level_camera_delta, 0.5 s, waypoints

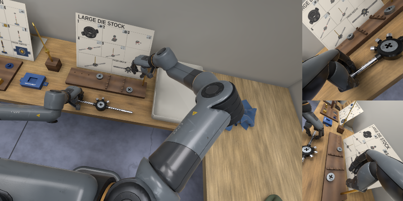R 59 699 526, 0 100 0, -77 0 64, 22, tips 17 28 123, 25 66 124, 6 67 124, -13 40 67. L -248 866 427, 1 100 0, -18 0 -98, 22, tips 17 -27 123, 25 -66 125, 6 -66 125, -13 -40 67. Base. Camera 882, 16 87 47, 98 -18 0

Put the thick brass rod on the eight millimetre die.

R541497532500515500502t500499500i500501500m500500500r500500499 L500501500500500500501t500500500i500499500m500499500r500500499 B500500500
